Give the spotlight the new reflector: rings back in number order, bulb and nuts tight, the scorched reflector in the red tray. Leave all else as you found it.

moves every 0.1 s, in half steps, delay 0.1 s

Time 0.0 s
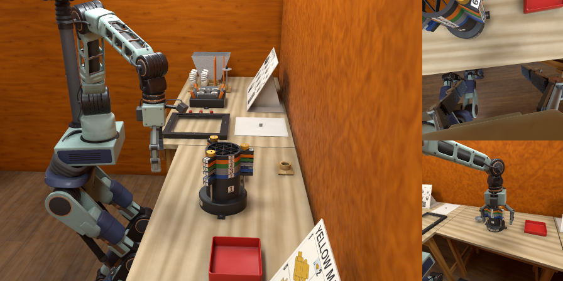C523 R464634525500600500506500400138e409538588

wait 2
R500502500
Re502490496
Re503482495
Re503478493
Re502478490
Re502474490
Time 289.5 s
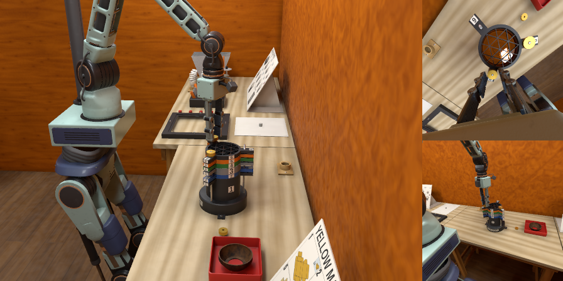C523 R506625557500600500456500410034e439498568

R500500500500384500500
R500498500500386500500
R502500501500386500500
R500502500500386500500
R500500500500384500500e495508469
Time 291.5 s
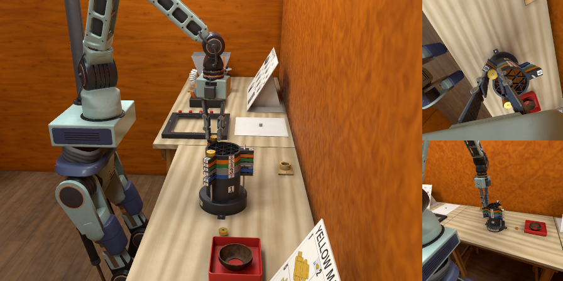C523 R506625557500600500594500465024e436501556

R500502500500614500500
R500502500500614500500
R500502500500614500500
R500502500500616500500
R500502500500616500500
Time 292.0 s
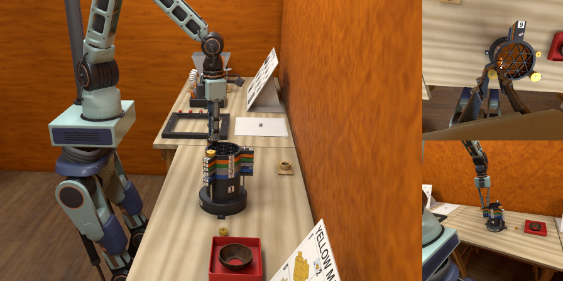C523 R506625557500600500515500401024e438499564

R500502500500616500500e505498513
R501502498500614500500
R501502498500614500500
R501502498500614500500
R501502498500612500500
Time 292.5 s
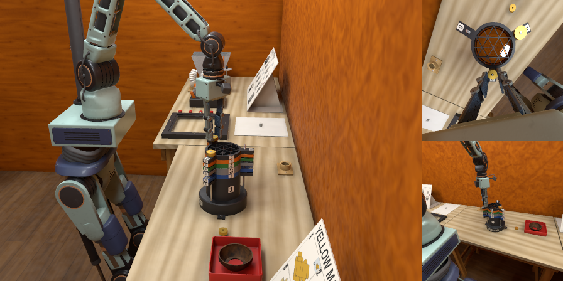C523 R506625557500600500420500440024e439499569

R501502498500616500500
R501502498500616500500
R501502498500614500500
R499502497500614500500
R498502499500616500500e501500507
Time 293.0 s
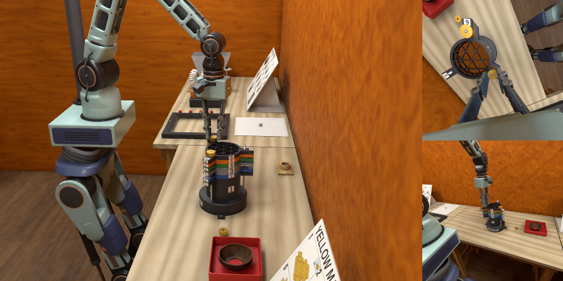C523 R506625557499600500409500541024e441498573

R498502499500616500500
R498502499500614500500
R498502499500614500500
R498502499500608500500
R498500499500570500500
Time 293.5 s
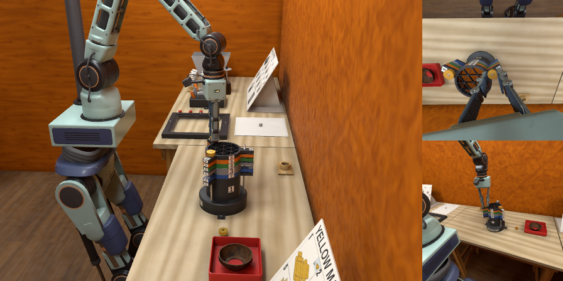C523 R506625557500600500493500600024e442498576

hold
hold
hold
R498500499500500500520
hold
hold
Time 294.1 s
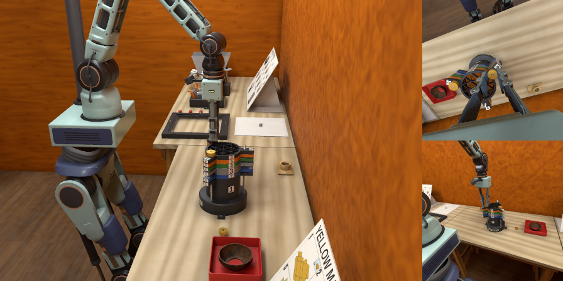C523 R506625557500600500513500599025e442498578

R502498501
hold
hold
R500500500
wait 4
R500502500
hold
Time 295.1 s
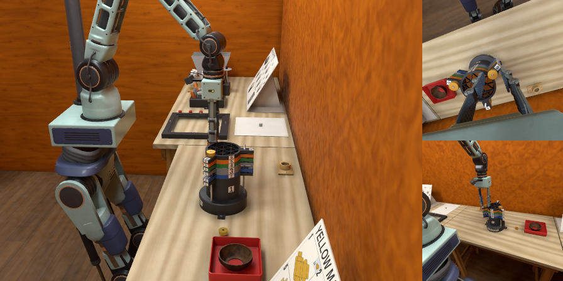C523 R506625557500600500513500599044e442498578

hold
hold
R500488500
R501476498
R501470489500498500500
R502468477500490500500
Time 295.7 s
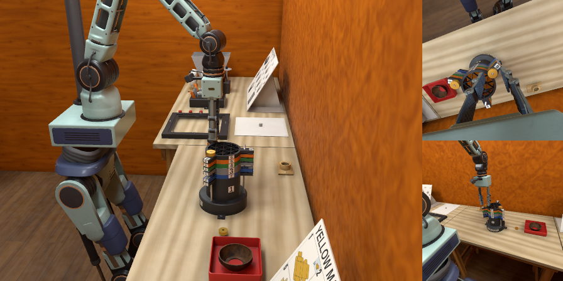C523 R506623557500600500513500599044e441498578

R504466453499470502500
R507466433499448502500
R509474420500430500500
R509482418500420500500
R509490418500416500500
